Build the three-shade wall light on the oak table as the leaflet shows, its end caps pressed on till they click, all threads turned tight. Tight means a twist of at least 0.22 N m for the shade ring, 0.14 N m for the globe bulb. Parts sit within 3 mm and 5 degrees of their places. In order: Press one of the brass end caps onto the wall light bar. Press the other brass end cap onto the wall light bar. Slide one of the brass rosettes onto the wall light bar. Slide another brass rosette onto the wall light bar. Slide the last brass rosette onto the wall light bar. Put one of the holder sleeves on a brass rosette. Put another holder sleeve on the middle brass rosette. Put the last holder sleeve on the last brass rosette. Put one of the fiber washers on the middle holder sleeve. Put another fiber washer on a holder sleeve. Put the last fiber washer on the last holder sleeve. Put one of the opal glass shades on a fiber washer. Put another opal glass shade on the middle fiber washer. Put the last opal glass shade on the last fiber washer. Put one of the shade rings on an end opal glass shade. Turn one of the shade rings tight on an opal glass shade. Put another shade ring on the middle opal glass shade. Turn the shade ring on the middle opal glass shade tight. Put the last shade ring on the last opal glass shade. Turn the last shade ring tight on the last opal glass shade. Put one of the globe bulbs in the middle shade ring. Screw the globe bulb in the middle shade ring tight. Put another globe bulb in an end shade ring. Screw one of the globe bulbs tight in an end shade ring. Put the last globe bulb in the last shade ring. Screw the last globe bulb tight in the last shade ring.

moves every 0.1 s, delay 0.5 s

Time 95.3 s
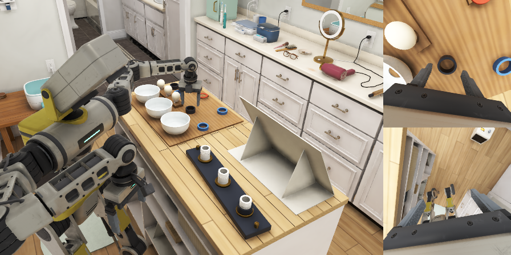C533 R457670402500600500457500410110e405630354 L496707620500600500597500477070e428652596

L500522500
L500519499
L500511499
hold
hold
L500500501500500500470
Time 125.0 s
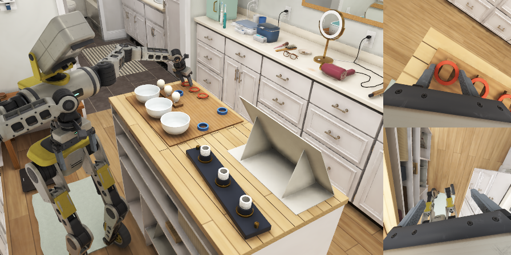C533 R406670461500600500439500420110e345629425 L491716699527591530575500434057e409653659

L504480475500504500500
L507486460500507500500
L510491451500509500500
L511494446500509500500e500498500
L511495445500509500500e504500500
L510495445499510500500e507499500
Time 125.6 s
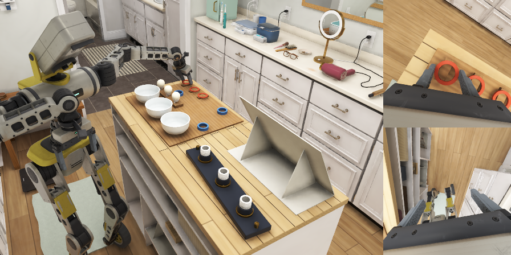C533 R406670461500600500439500420110e345629425 L491711697528591530574500432057e407653659

L510495445499510501500e511499499
L510496445499510501500e515499499
L511496445500510500500e518499498
L510495445500509500500e521500497
L510495445500509500500e524500496
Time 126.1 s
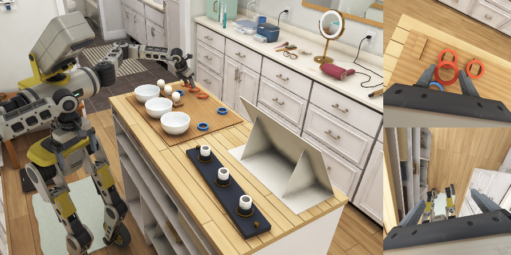C533 R406670461500600500439500420110e345630425 L496706671532591526563500422057e406650659

L510495445499510500500e527500494
L510495446499510500500e530500492
L510495446500510500500e533500489
L510495445500510500500e535500487
L510495445500510500500
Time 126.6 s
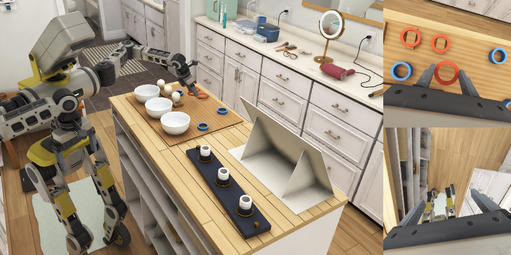C533 R406670461500600500439500420110e345629425 L501703641536591519547500412057e415649658

L510495445500509500500
L510496445500509500500
L510496445499510500500
L510495445499510500500
L510494445500510500500
